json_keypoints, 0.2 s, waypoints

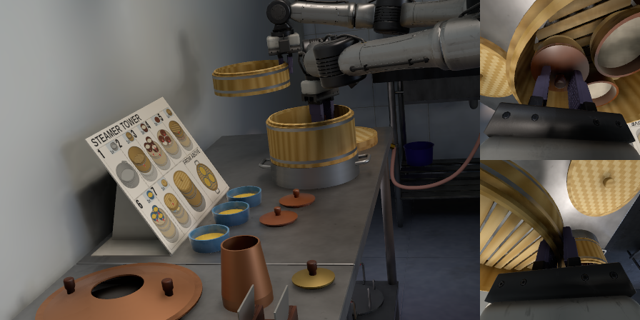R 674 -418 254, 0 0 -100, -93 -36 0, 13. L 517 -211 154, 0 0 -100, 42 91 0, 30. Base. Camera 26 1503 557, 39 -88 -27, -92 -36 -13
{"right": {"points": [674.4, -417.9, 373.8, 689.6, -411.9, 253.8, 658.8, -423.8, 253.8]}, "left": {"points": [516.8, -210.8, 273.7, 527.4, -188.0, 153.7, 506.7, -233.1, 153.6]}, "base": [0.0, 0.0, 0.000]}

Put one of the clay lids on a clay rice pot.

{"right": {"points": [674.2, -418.5, 374.9, 684.4, -414.5, 255.0, 665.8, -421.7, 254.8]}, "left": {"points": [517.2, -210.7, 274.0, 527.8, -188.0, 154.1, 507.0, -233.1, 154.0]}, "base": [0.0, -0.1, 0.000]}
